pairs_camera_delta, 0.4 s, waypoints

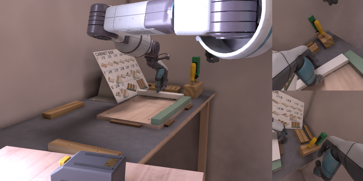R 404 -147 1602, 0 98 21, -19 -20 96, 5, tips 24 40 133, 26 77 136, 9 54 93. L 131 -13 1627, -2 98 22, -43 19 -88, 36, tips 21 -29 153, 30 -86 154, 6 -87 154. Base. Camera 1259, 0 -98 -21

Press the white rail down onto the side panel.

R: position x=+0 y=+1 z=+0 grip=+1 thumb thumb_x=+0 thumb_y=-1 thumb_z=+0 index index_x=+0 index_y=+1 index_z=-1 middle middle_x=+0 middle_y=+0 middle_z=-1 | L: position x=+73 y=-12 z=-5 rotation rx=+0.0 ry=+0.6 rz=+0.1 grip=+10 thumb thumb_x=+0 thumb_y=+6 thumb_z=+0 index index_x=+0 index_y=-6 index_z=+0 middle middle_x=+0 middle_y=-5 middle_z=+0 | base forward=+0 left=+0 turn_left=+0.0
